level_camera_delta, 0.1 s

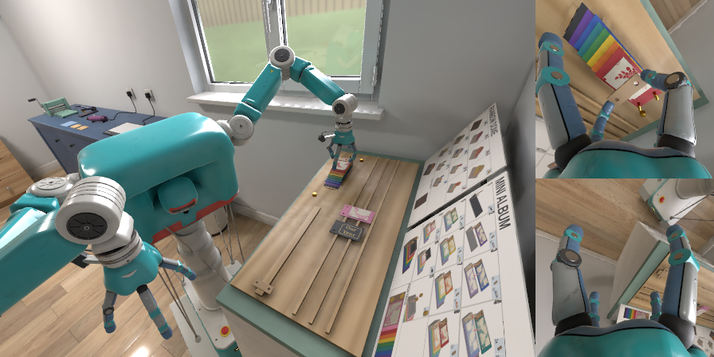R -258 403 253, -1 100 0, 80 1 60, 126, tips 0 -73 123, 72 0 123, 0 72 123, -72 0 123. L 233 530 881, 0 100 1, -84 -1 54, 55, tips 0 37 123, 90 0 113, 0 -32 123, -89 0 113. Base. Camera 611, -7 56 83, 99 13 0

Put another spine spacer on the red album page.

R500500500 L524501538500500500485t500497499i500500500m500504499r500500500 B500500500
